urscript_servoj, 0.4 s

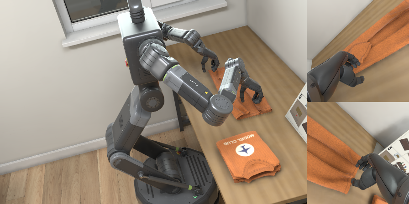R joints 47 47 -66 114 38 -80 62, 418 -180 82, -21 0 -98, 98 0 -21, 40, tips 15 19 124, 21 74 126, 4 74 125, -12 74 122, -28 77 109. L joints 29 45 -57 132 23 -93 66, 325 154 83, -17 0 -99, -99 0 17, 37, tips 15 -21 125, 21 -72 125, 4 -72 125, -13 -72 122, -28 -74 109. Torso joints 330. Base. Camera -73 -1500 1174, 3 81 -59, 97 -17 -19
servoj([0.8252, 0.8191, -1.1532, 1.9964, 0.6619, -1.3991, 1.0814]) # right
rq_move(149) # right
set_thumb([0.015, 0.019, 0.124]) # right
set_index([0.021, 0.074, 0.126]) # right
set_middle([0.004, 0.074, 0.125]) # right
set_ring([-0.012, 0.074, 0.122]) # right
set_little([-0.028, 0.077, 0.109]) # right
servoj([0.5027, 0.7853, -0.9983, 2.3100, 0.4029, -1.6146, 1.1576]) # left
rq_move(158) # left
set_thumb([0.015, -0.021, 0.125]) # left
set_index([0.021, -0.072, 0.125]) # left
set_middle([0.004, -0.072, 0.125]) # left
set_ring([-0.013, -0.072, 0.122]) # left
set_little([-0.028, -0.074, 0.109]) # left
set_torso([0.330])
set_base([0.000, 0.000, 0.0000])

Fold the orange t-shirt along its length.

servoj([0.8300, 0.7972, -1.1678, 2.0361, 0.6423, -1.4042, 1.0560]) # right
set_index([0.021, 0.074, 0.125]) # right
set_middle([0.004, 0.075, 0.125]) # right
set_little([-0.028, 0.076, 0.109]) # right
servoj([0.5322, 0.8258, -0.9797, 2.2750, 0.4690, -1.5259, 1.0522]) # left
rq_move(148) # left
set_thumb([0.015, -0.019, 0.125]) # left
set_index([0.021, -0.074, 0.125]) # left
set_middle([0.004, -0.074, 0.125]) # left
set_ring([-0.013, -0.074, 0.122]) # left
set_little([-0.028, -0.076, 0.109]) # left
set_base([0.000, 0.000, 0.0002])
